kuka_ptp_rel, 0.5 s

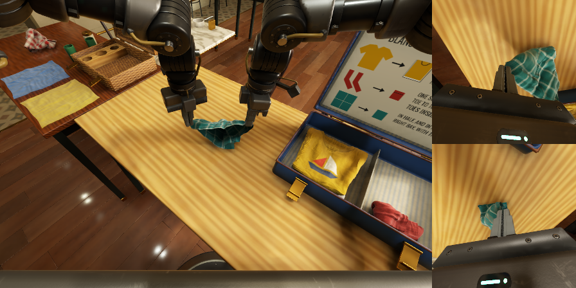R joints 112 16 -109 98 -70 20 83, 529 -101 151, 0 8 -100, -100 1 0, 2. L joints 119 7 -121 96 -60 26 22, 528 84 151, 0 0 -100, 41 -91 0, 2. Torso joints 647. Base. Head 0 52. Camera 126 0 556, 61 0 -79, 0 -100 0

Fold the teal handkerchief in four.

R: PTP_REL {A1 7.84, A2 0.19, A3 -0.49, A4 3.06, A5 0.85, A6 6.59, A7 3.05}
R: GRIP(0.0)
L: PTP_REL {A1 5.94, A2 2.12, A3 2.77, A4 2.92, A5 -2.65, A6 4.75, A7 0.07}
L: GRIP(3.0)
SET_torso({t1 -1.0})
